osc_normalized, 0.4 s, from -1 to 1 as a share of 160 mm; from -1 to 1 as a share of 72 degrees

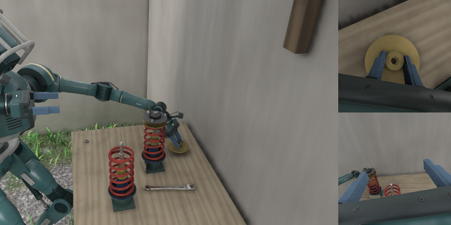R 406 -183 517, 84 54 -7, 55 -83 11, 110. L 707 389 47, 57 -11 -82, -18 -98 0, 33. Base. Camera 946 -961 1005, -19 85 -49, 97 25 6

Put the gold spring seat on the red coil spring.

[0.000, 0.000, 0.000, 0.000, 0.000, 0.000, -1.00, -0.008, -0.027, 0.484, 0.001, -0.003, -0.019, 1.00, 0.000, 0.000, 0.000]
